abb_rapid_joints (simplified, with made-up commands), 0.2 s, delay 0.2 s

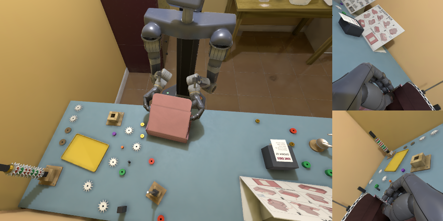R joints -16 11 -19 125 -49 -76 123, 506 -112 896, 90 37 -21, 36 -93 -9, 3, tips 14 36 123, 21 53 124, 3 54 125, -12 53 121, -27 60 109. L joints -5 11 -27 126 -45 -74 121, 509 119 895, 89 -39 -22, -38 -92 9, 1, tips 15 -36 124, 21 -51 124, 4 -52 126, -13 -51 121, -27 -61 109. Torso joints 388. Base. Camera 893 115 1641, -46 -16 -87, -24 97 -6
T_ROB_R: MoveAbsJ [-15.6,11.1,-19.2,124.7,-49.2,-75.9,123.0], v10, fine, tool0;
T_ROB_R: g_MoveTo 2.9;
T_ROB_R: Set_thumb [14.3,35.7,123.4];
T_ROB_R: Set_index [21.0,53.1,123.9];
T_ROB_R: Set_middle [3.4,54.0,125.3];
T_ROB_R: Set_ring [-12.2,53.4,121.3];
T_ROB_R: Set_little [-27.2,60.3,109.2];
T_ROB_L: MoveAbsJ [-4.8,10.9,-27.4,125.5,-44.8,-74.2,121.3], v10, fine, tool0;
T_ROB_L: g_MoveTo 0.6;
T_ROB_L: Set_thumb [14.7,-36.1,123.8];
T_ROB_L: Set_index [21.4,-51.3,123.8];
T_ROB_L: Set_middle [4.1,-52.1,125.5];
T_ROB_L: Set_ring [-12.8,-50.9,120.7];
T_ROB_L: Set_little [-27.5,-60.6,109.0];
Set_torso [388.1];
Set_base [0.0,0.0,0.0];

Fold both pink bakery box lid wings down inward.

T_ROB_R: MoveAbsJ [-15.6,11.2,-19.3,124.4,-48.6,-75.9,122.7], v20, fine, tool0;
T_ROB_R: g_MoveTo 34.8;
T_ROB_R: Set_thumb [14.3,17.1,123.9];
T_ROB_R: Set_index [21.0,74.2,124.7];
T_ROB_R: Set_middle [3.5,78.0,125.0];
T_ROB_R: Set_ring [-12.2,72.0,121.2];
T_ROB_R: Set_little [-27.1,75.1,109.7];
T_ROB_L: MoveAbsJ [-4.9,11.1,-27.5,125.2,-44.0,-74.3,121.0], v20, fine, tool0;
T_ROB_L: g_MoveTo 0.0;
T_ROB_L: Set_thumb [16.7,-45.3,120.7];
T_ROB_L: Set_index [20.5,-44.1,121.0];
T_ROB_L: Set_middle [4.3,-45.4,122.2];
T_ROB_L: Set_ring [-12.7,-50.3,120.4];
T_ROB_L: Set_little [-27.3,-60.7,108.7];
